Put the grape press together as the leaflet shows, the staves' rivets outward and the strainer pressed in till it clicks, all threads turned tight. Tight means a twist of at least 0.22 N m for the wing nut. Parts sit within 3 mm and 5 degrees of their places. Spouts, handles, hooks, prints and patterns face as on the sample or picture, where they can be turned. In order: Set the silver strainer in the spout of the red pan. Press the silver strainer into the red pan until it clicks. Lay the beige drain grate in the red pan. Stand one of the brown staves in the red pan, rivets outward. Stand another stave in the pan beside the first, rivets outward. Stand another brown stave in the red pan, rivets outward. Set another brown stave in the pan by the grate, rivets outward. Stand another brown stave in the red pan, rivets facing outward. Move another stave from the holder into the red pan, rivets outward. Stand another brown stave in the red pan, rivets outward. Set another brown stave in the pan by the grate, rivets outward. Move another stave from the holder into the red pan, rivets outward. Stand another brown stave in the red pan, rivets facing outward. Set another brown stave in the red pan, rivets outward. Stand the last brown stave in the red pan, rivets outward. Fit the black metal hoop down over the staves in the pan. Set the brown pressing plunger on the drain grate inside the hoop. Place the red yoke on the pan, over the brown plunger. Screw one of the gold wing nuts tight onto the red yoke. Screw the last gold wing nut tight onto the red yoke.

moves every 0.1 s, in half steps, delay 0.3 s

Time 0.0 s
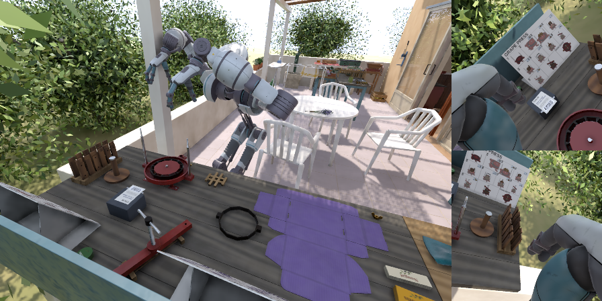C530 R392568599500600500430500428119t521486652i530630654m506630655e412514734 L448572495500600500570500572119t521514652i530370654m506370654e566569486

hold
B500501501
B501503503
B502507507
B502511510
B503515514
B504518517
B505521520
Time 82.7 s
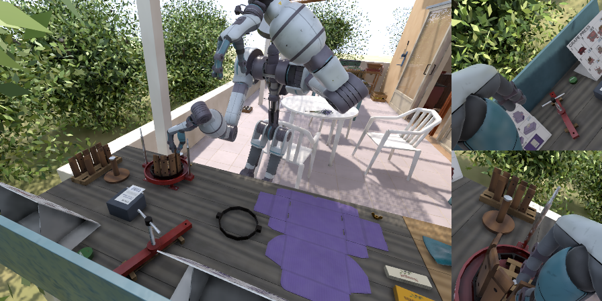C530 R437634485489599491410494542003t521545653i530568654m506570654e506643567 L504526438500600500566500575119t521514652i530370654m506370654e609543441

R500502500
hold
hold
Rt501510497i500494498m501497498
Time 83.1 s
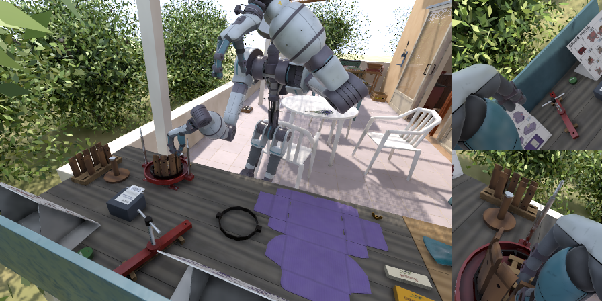C530 R437637485489599491410494542003t521545653i530568654m506570654e504644570 L504526438500600500566500575119t521514652i530370654m506370654e609543442

R500500500t500502500i500498500m500499500
Rt500499500i500501500m500501500
hold
R498498499t500499500i500501500m500501500
R498494499i500501500m500501500
R500478500t500497500i500504500m500504500e513494482
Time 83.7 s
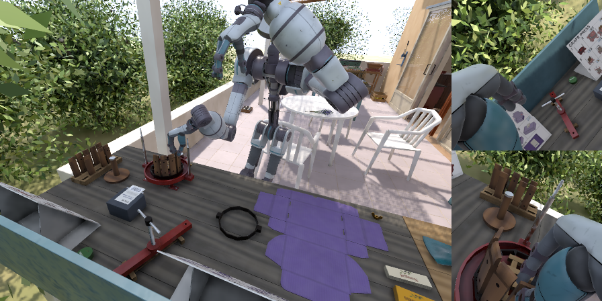C530 R437637485489599491410494542006t521543653i530569655m506571654e504645570 L504526438500600500566500575119t521514652i530370654m506370654e609543442

R500458500t501493500i500509500m500507500e526488467
R500430500m500507500e535476449
R496408502t500496500e534462436
R485398504502500501500e522454433
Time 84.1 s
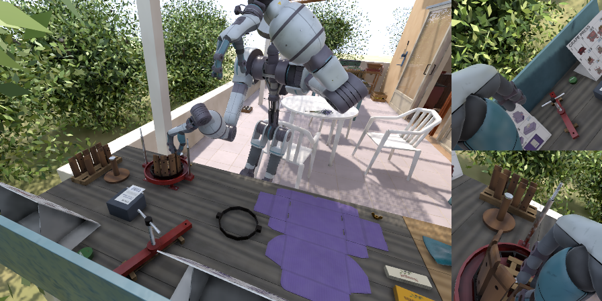C530 R436635485489599491410494542010t521542653i530571654m506573654e504644569 L503526438500600500566500575119t521514652i530370654m506370654e609543441

R467400509e503450436
R443416516504498501500e471452453
R423434520504498501500e444458476
R402462525504498501500e418470502
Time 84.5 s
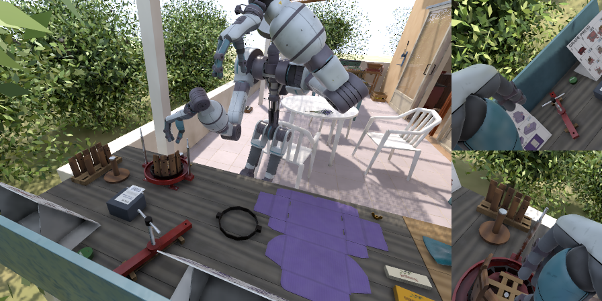C530 R435615486489599491409494542022t521536653i530579655m506579654e511637557 L504526438500600500566500575119t521514652i530370654m506370654e609543442

R393482528503498499500e402478522
R388496532503498499500e391484541
R389498530503496499500e390482550
R389502530e406480544
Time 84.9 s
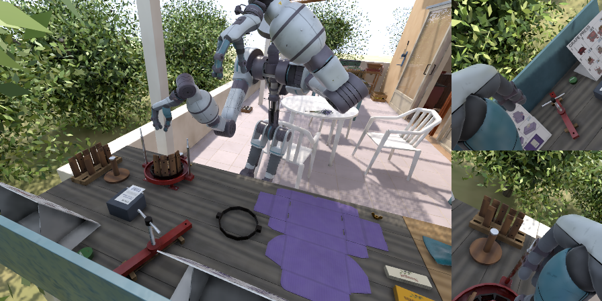C530 R418604490490599494409493541022t521536653i530579655m506579654e501628551 L504526438500600500566500575119t521514652i530370654m506370654e609543442

R389504530502498501500
R389504530502498501500
R389504530502496501500
R389504530502496501500
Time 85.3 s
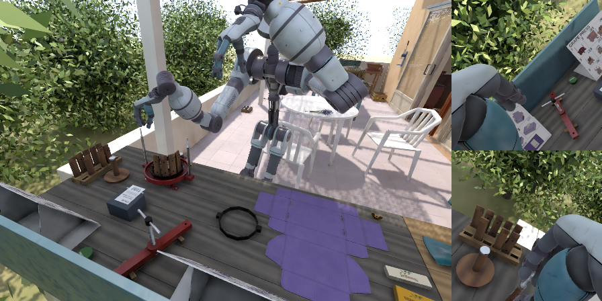C530 R394603497491600496408493539022t521536653i530579655m506579654e479624559 L503526438500600500566500575119t521514652i530370654m506370654e609543441

R387506529502496501500
R387504529502498501500
R389504530503498502500
R390504529503496502500
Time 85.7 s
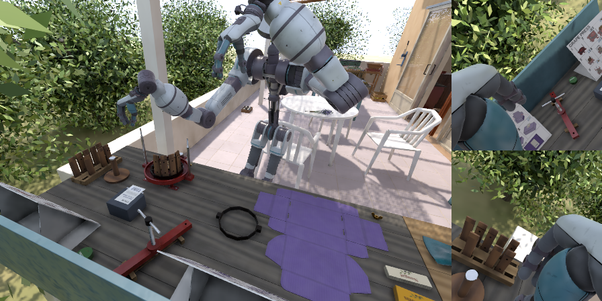C530 R374604502492600498407493537022t521536653i530579655m506579654e467618563 L504526438500600500566500575119t521514652i530370654m506370654e609543441

R389508530
R393514528502498501500
R401526527502498501500
R419548522502498501500
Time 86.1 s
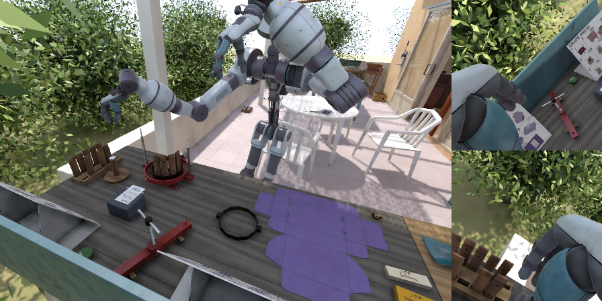C530 R351604508492600501407492535022t521536653i530579655m506579654e455608566 L503526438500600500566500575119t521514652i530370654m506370654e609543441

R441570515501498503500
R465588508
R483590503
R496578499
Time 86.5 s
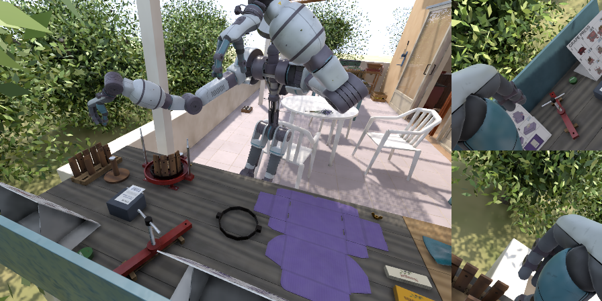C530 R329611515494600503406493534022t521536653i530579655m506579654e446597569 L503526438500600500566500575119t521514652i530370654m506370654e609543441

R500554500
R501526498
hold
hold
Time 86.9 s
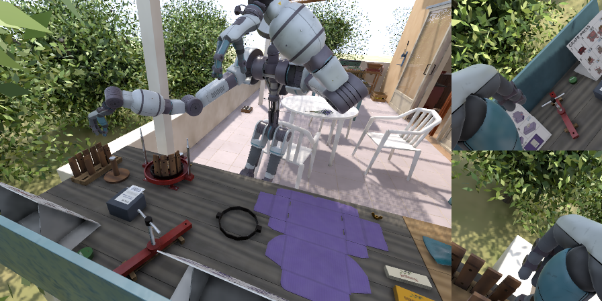C530 R325627516493600503406492533022t521536653i530579655m506579654e446601571 L503526438500600500566500575119t521514652i530370654m506370654e609543441

R500502500
hold
hold
R498518499
R498538499
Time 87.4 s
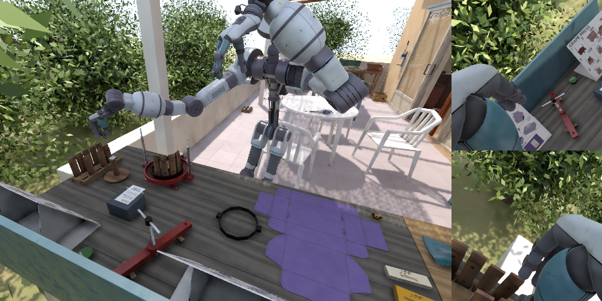C530 R325630515492600503406491533022t521536653i530579655m506579654e447602572 L504526438500600500566500575119t521514652i530370654m506370654e609543442

R498550499
R498546499
R499544497
R503544499t500502500i500498500m500499500
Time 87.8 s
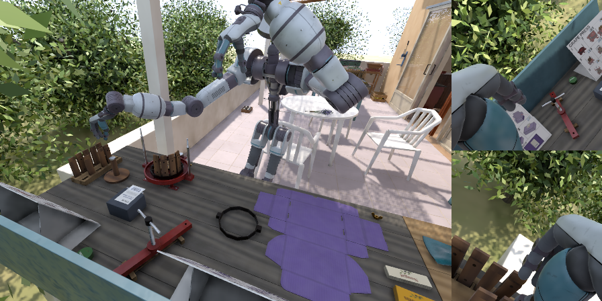C530 R325634515492600503406492533022t521536653i530579655m506579654e447603572 L504526438500600500566500575119t521514652i530370654m506370654e609543441

R502538501t500505500i500495500m500496500
R500528500
R500516500t500504500i500495500m500496500
Rt500504500i500495500m500496500
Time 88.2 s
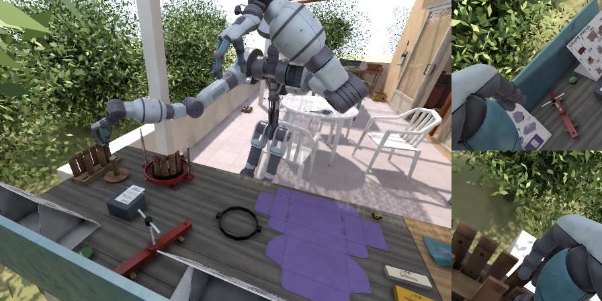C530 R325644515492600503406492533021t521537653i530578655m506579654e448605572 L503526438500600500566500575119t521514652i530370654m506370654e609543441

Ri500495500m500496500
Rt500504500i500494500m500496500
Rt500504500i500494500m500495500
Rt500499500i500499499m500495500
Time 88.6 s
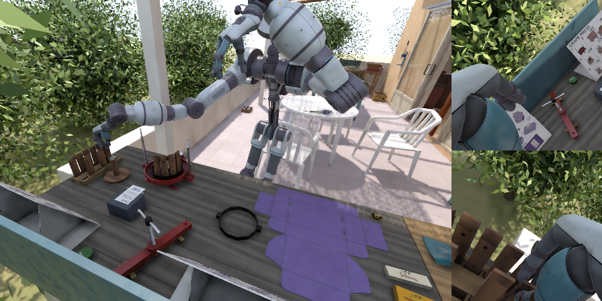C530 R325648515492600503406491533012t521541653i530573655m506575654e449606573 L503526438500600500566500575119t521514652i530370654m506370654e609543441

Rt500503499i499497499m500499500
Rt501510497i499493497m500499499
R500498500t502517495i499490497m500498498
R500480500t502518495i500488496m501496498
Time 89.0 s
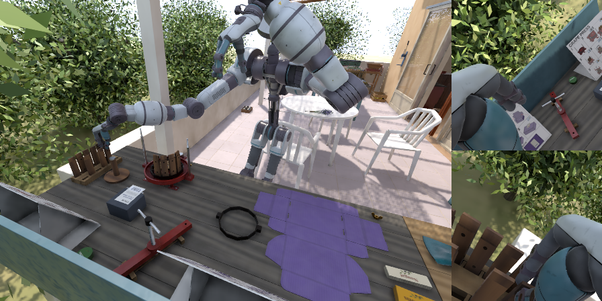C530 R325647515492600503406491533005t521543654i530568655m506570655e449606573 L504526438500600500566500575119t521514652i530370654m506370654e609543441

R500458500
R503432499500498500500m501495498
R512418501i499488495e493492503
R529422503501496498500t502516494
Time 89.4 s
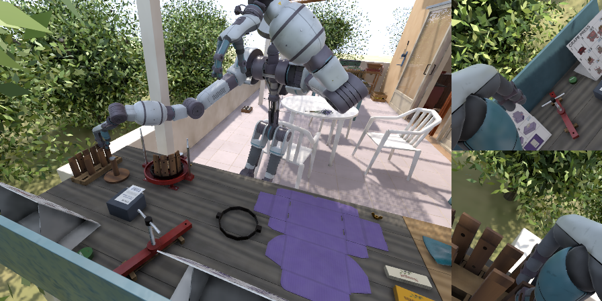C530 R325646515492600503406492533003t521545653i530567655m506570654e449606573 L503526438500600500566500575119t521514652i530370654m506370654e609543441

R551436506501494498500
R578460507501492498500
R598472507500490500500e537574535
R611480509500488500500e532574549
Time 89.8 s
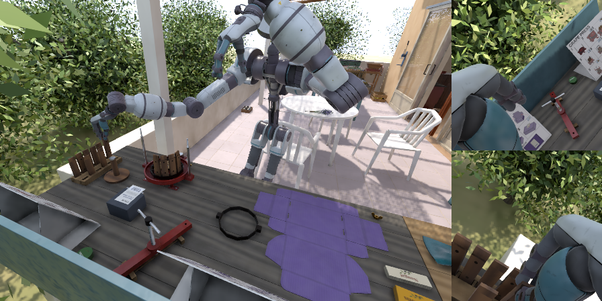C530 R327633515492600503406491532003t521545653i530567655m506570655e448605573 L503526438500600500566500575119t521514652i530370654m506370654e609543442

R614482511501488498500e535568544
R614486511501488496500e542560531
R614486508501486496500
R612484507501486498500
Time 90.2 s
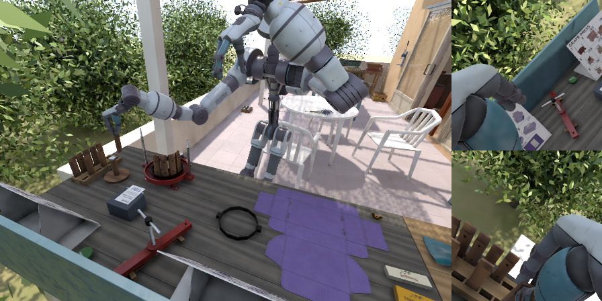C530 R346623517490600502404490525003t521545653i530567655m506570654e455620580 L503526437500600500566500575119t521514652i530370654m506370654e609543442

R615486506502486497500
R615486506502488497500
R614482504499488497500
R613484498499486497500
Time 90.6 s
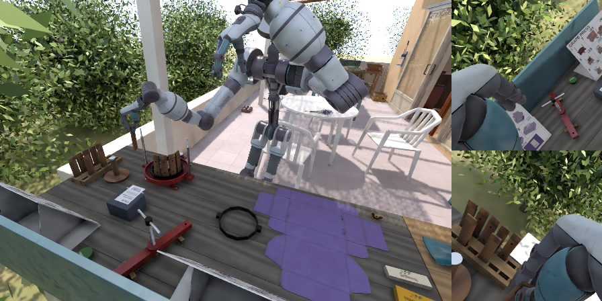C530 R367620518490600501402490516003t521545653i530567655m506570654e465632587 L503526438500600500566500575119t521514652i530370654m506370654e609543442

R612484492502486497500e535524502
R611484484502488497500e532518496
R610484474502488497500
R605484461501486498500e551512462
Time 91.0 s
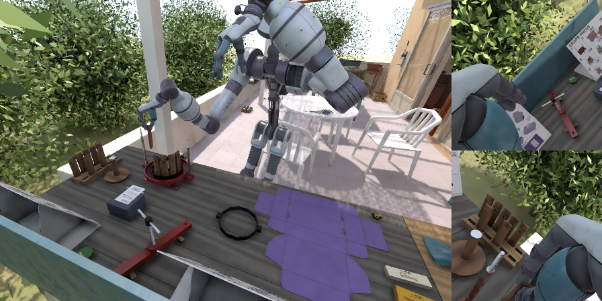C530 R391617519490600500401490507003t521545653i530567655m506570654e474641589 L503526438500600500566500575119t521514652i530370654m506370654e609543442

R600484447501486498500e568508440
R591486432501488498500e567500432
R578488423501488498500
R562506431501490498500e527494465
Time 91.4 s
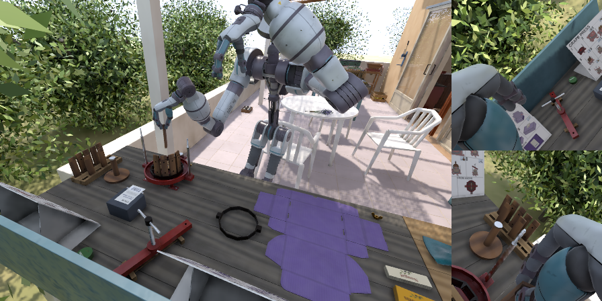C530 R417613514490600499401490496003t521545653i530567655m506570654e483644586 L503526438500600500566500575119t521514652i530370654m506370654e609543442

R548524445e507500493
R531548463498496499500e497510522
R516562480e506520533
R507564493
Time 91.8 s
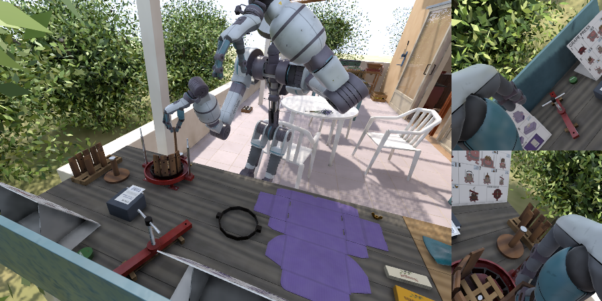C530 R434611500491600499401491487003t521545653i530567655m506570654e493644575 L504526437500600500566500575119t521514652i530370654m506370654e609543441

R504550498
R501524498
hold
R499500502t503517495i499489496m500494497
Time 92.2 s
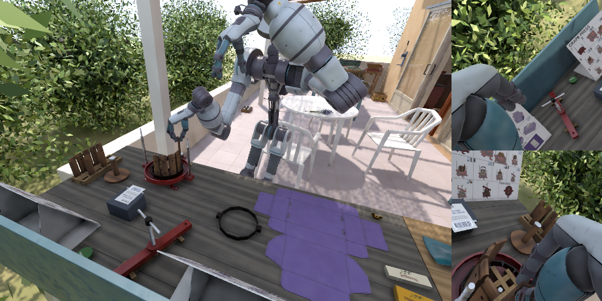C530 R438621495491600499401491486003t521545653i530567655m506570654e495647580 L503526438500600500566500575119t521514652i530370654m506370654e609543441

hold
hold
hold
R499510497501506498500
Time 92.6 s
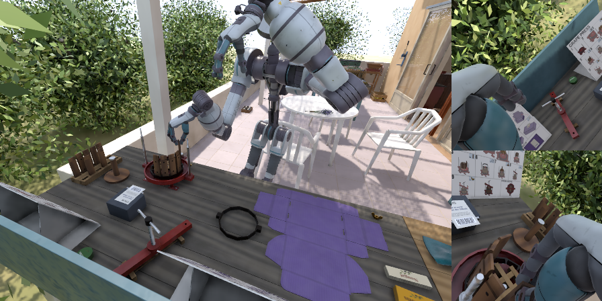C530 R438626494491600499401491486003t521545653i530567655m506570654e496649582 L504526438500600500566500575119t521514652i530370654m506370654e609543441

R499522497499512497500
R499530497499510497500
R500532500
R500532500
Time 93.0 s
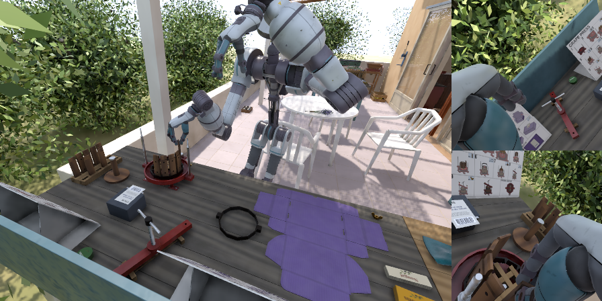C530 R438627494492600499401492487003t521545653i530567655m506570654e497649582 L503526438500600500566500575119t521514652i530370654m506370654e609543441

R500530500
R500526500
R500522500
R500514500
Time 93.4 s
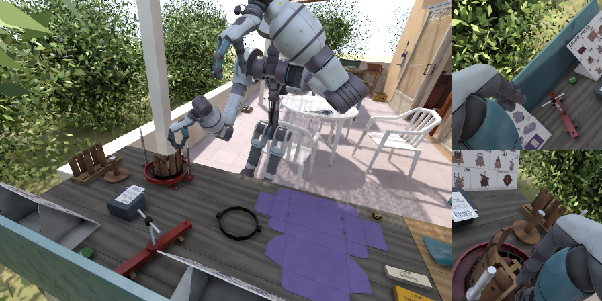C530 R438633494493600499401493491003t521545653i530567655m506570654e500650583 L503526438500600500566500575119t521514652i530370654m506370654e609543441

hold
hold
Rt502513496i500491497m500496498
Rt501504499i500497499m500499499
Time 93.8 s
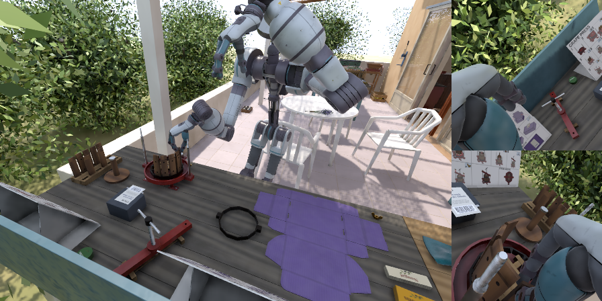C530 R438638494493600499401493491003t521545653i530567655m506569654e501652585 L504526438500600500566500575119t521514652i530370654m506370654e609543441

R500500500t500499500i500501500m500501500
hold
Rt500499500i500501500m500501500
R500494500i500501500m500501500
R500478500t500497500i500503500m500503500e487490491
R498456499t500493499i500508499m500506500e479484481
R497430501t500492499i500510499m500508500e472474466
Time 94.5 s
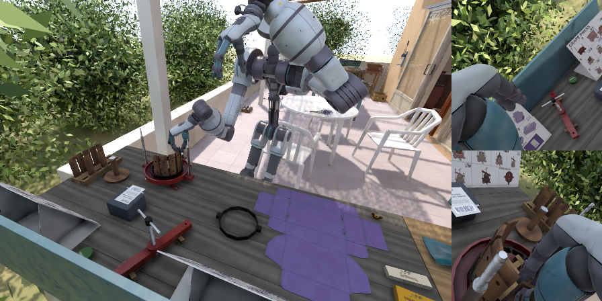C530 R438638494493600499401493491007t521543653i530569655m506571654e501652585 L503526438500600500566500575119t521514652i530370654m506370654e609543441

R496410502t500496500i500508500m500505500e467466456
R482396502500504500500i500504500e481458436
R464398507e507454420
R443418512503506499500e500456430
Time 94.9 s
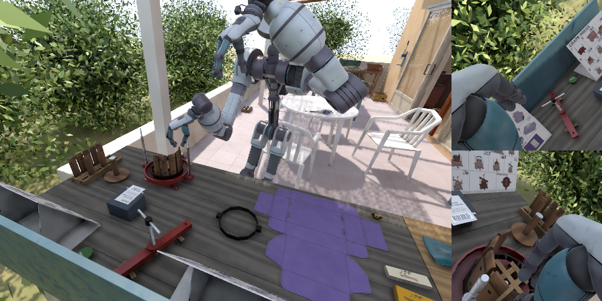C530 R438627494493600499401493491021t521536653i530577654m506578654e498649581 L503526438500600500566500575119t521514652i530370654m506370654e609543441

R424436515502510501500
R403462521502510501500e434464491
R389480523502510501500e427468510
R384496524499510502500e437474514
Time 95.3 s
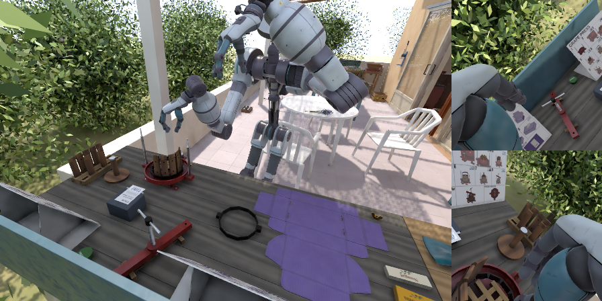C530 R429607496493600499400493495022t521536653i530579654m506579654e496640567 L504526438500600500566500575119t521514652i530370654m506370654e609543442

R386500524499512502500e448476512
R389506523499510502500e450476512
R389502520501510503500e450472509
R388502522501510503500e449470511
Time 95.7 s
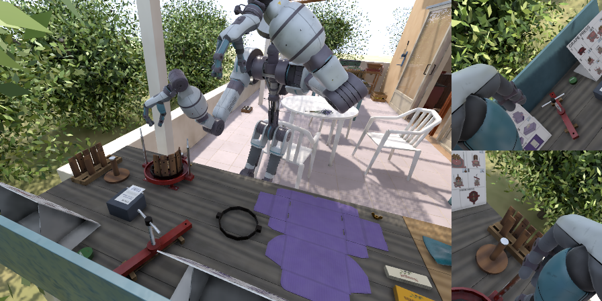C530 R406603501493600500400493503022t521536653i530580654m506579654e482632566 L503526438500600500566500575119t521514652i530370654m506370654e609543442

R386506524499510502500
R385506525498510503500
R386504524498512503500
R388504522499512504500
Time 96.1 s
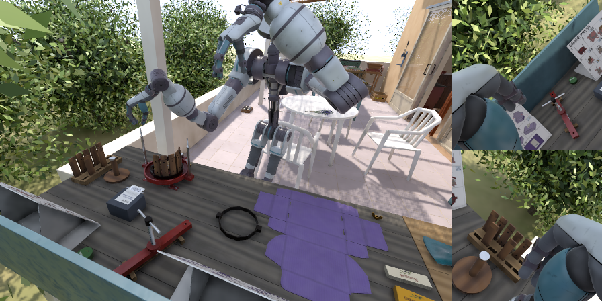C530 R383604505493600502401493510022t521536653i530580654m506579654e471626568 L504526438500600500566500575119t521514652i530370654m506370654e609543441

R389504520501510503500
R388504522501510503500
R385504522498510503500
R385504522498510503500
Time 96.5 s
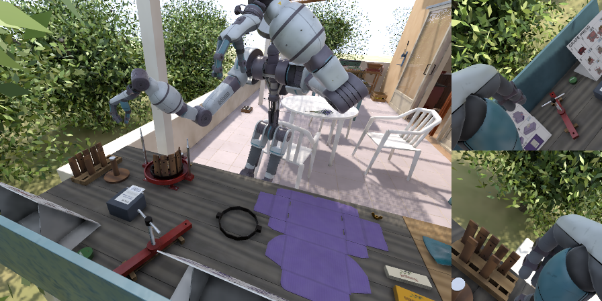C530 R362604510493600502402493518022t521536653i530580654m506579654e461617569 L503526438500600500566500575119t521514652i530370654m506370654e609543441

R388506522501510503500
R393512521499510504500
R400526518499508504500
R419548515498506503500
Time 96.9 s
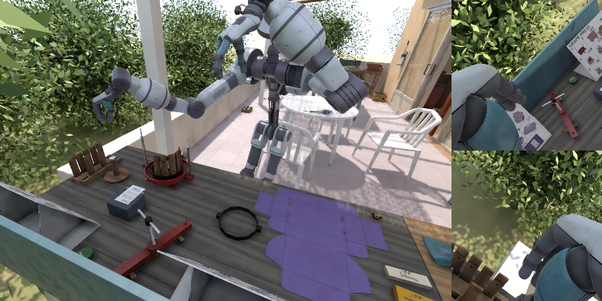C530 R335605515493600503404493526022t521536653i530580654m506579654e450604569 L503526438500600500566500575119t521514652i530370654m506370654e609543441

R439566511498506503500
R464586507
R482590502
R494578498
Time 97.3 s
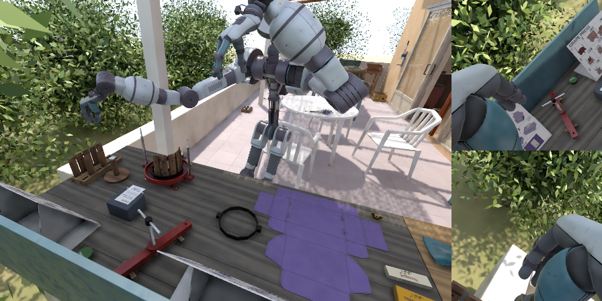C530 R318610519493600503405493531022t521536653i530580654m506579654e440588570 L504526438500600500566500575119t521514652i530370654m506370654e609543442

R498556499
R501528498
hold
hold
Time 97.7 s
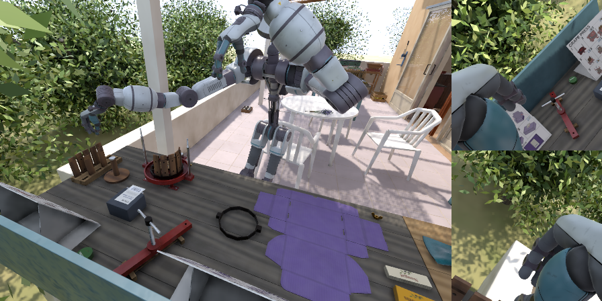C530 R312628520493600503406492533022t521536653i530580654m506579654e439587571 L503526438500600500566500575119t521514652i530370654m506370654e609543441

hold
R499522502
R497540501502502501500
R499550502
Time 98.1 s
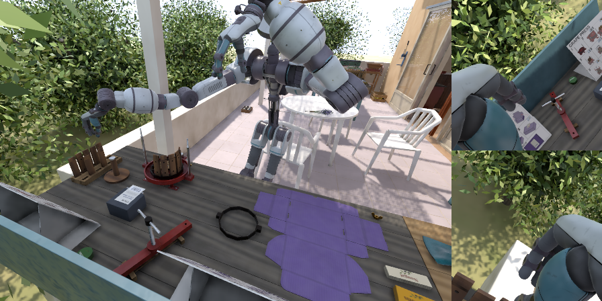C530 R312630520492600503406492533022t521536653i530580654m506579654e440589572 L504526438500600500566500575119t521514652i530370654m506370654e609543441

R498542499500500500500
R500544500
R500542500t500503500i500499500m500499500
R503536499t500506500i500496500m500496500
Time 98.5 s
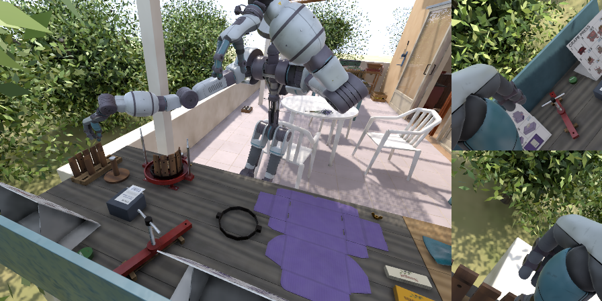C530 R312638520492600504406491533022t521536653i530580654m506579654e440589572 L503526438500600500566500575119t521514652i530370654m506370654e609543441

R501528498
R500516500t500505500i500496500m500496500
Rt500505500i500495500m500496500
Rm500496500
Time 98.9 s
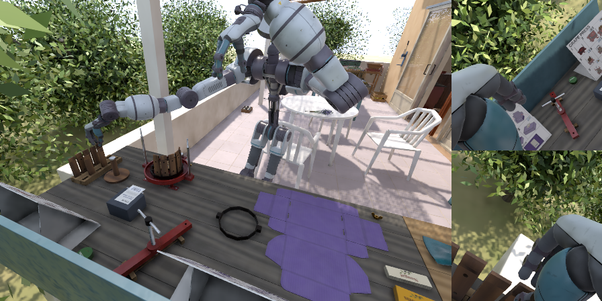C530 R312646520492600503406491533016t521540653i530577654m506577654e440589572 L504526438500600500566500575119t521514652i530370654m506370654e609543441

Rt500505500i500495500m500495500
Rt500505500i500495500m500495500
Rt500501500i500499500m499500500
Rt501507497i500496498m500499499
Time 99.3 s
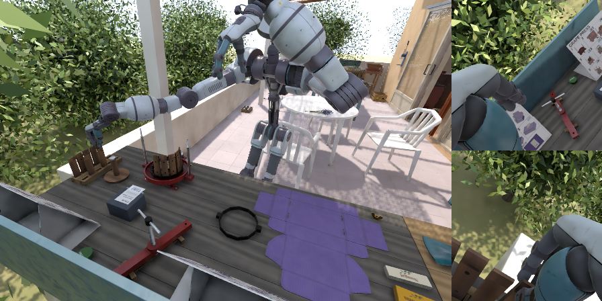C530 R312647520492600503406491533007t521545653i530572655m506572654e440589572 L503526438500600500566500575119t521514652i530370654m506370654e609543441

Rt501513495i499493497m500497498
R500498500t502517494i499490496m501495498
R500480500m501495498
R500460500
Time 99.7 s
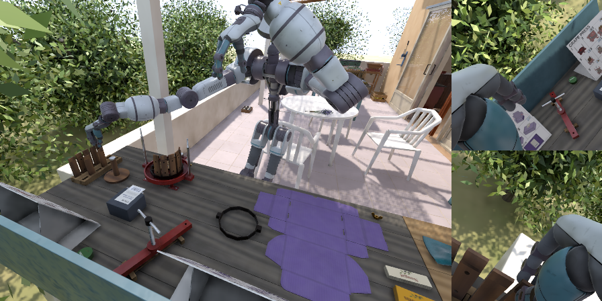C530 R312647520492600503406491533004t521546653i530571655m505571654e440589572 L504526438500600500566500575119t521514652i530370654m506370654e609543441

R503434499
R510420500500498500500
R528422502500494500500
R549438507500492500500
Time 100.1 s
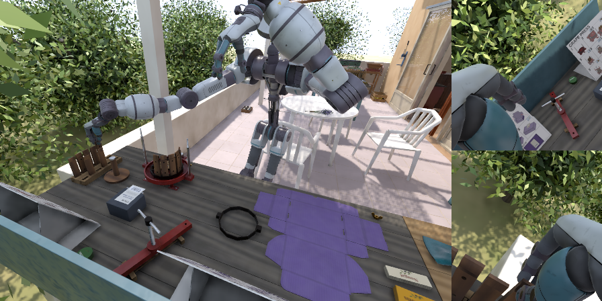C530 R312644520492600503406491533003t521547653i530571654m506571654e440590572 L503526438500600500566500575119t521514652i530370654m506370654e609543441

R572460511501486498500
R590472511501480498500
R603482513501478498500
R609484515501476498500e550590540
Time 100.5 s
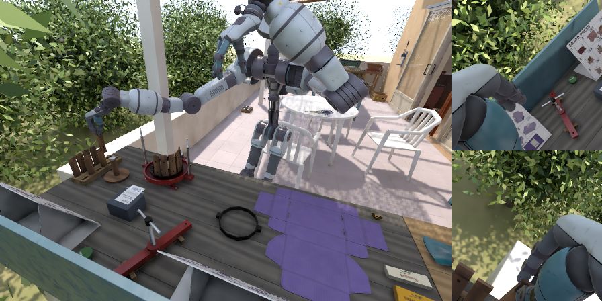C530 R320627520491600502405491529003t521547653i530571654m506571654e443598574 L503526438500600500566500575119t521514652i530370654m506370654e609543441

R610486513501474498500
R610488513501474498500
R610488513501474496500
R611488511501474496500
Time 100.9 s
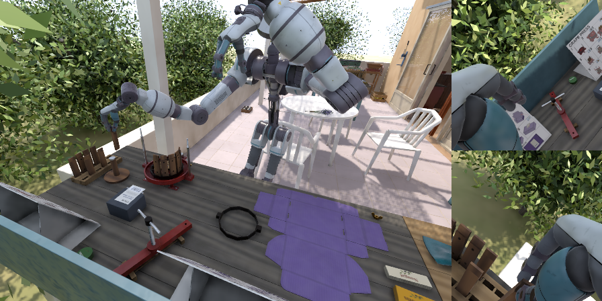C530 R341622523490599501401490512003t521547653i530571654m506571654e454619581 L504526438500600500566500575119t521514652i530370654m506370654e609543441

R611486511501474496500m500494498e531546546
R611486511502474497500e517540560
R610484510501474498500e517534553
R610486506499474497500e528532534
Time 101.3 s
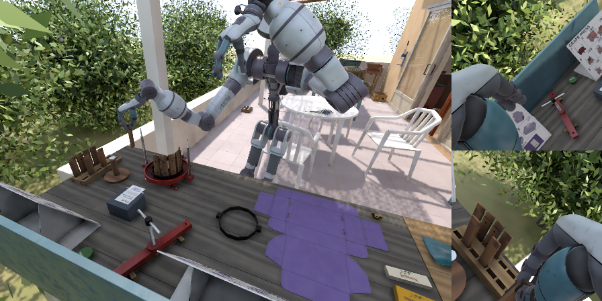C530 R364619525490600499401490493003t521547653i530571654m506571654e465633588 L503526438500600500566500575119t521514652i530370654m506370654e609543442

R609486500501474496500
R611486491501474496500
R610486481501474498500
R607486475501474498500e513512514
